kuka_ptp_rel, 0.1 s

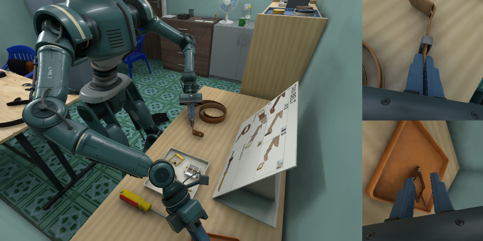R joints 56 52 -76 63 -152 36 -22, 646 -496 52, 69 -33 -65, 59 -27 76, 24. L joints 51 38 -89 103 -135 26 11, 433 2 24, 33 -68 -66, -90 -43 0, 3. Torso joints 434. Base. Camera 650 -655 568, -30 72 -63, 92 38 -1

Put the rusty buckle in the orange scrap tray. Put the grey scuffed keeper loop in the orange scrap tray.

R: PTP_REL {A1 -0.23, A2 1.32, A3 0.46, A4 4.92, A5 -1.37, A6 3.39, A7 1.97}
L: PTP_REL {A1 0.02, A2 -0.01, A3 -0.02, A4 -0.03, A5 0.05, A6 -0.02, A7 -0.03}
L: GRIP(0.0)
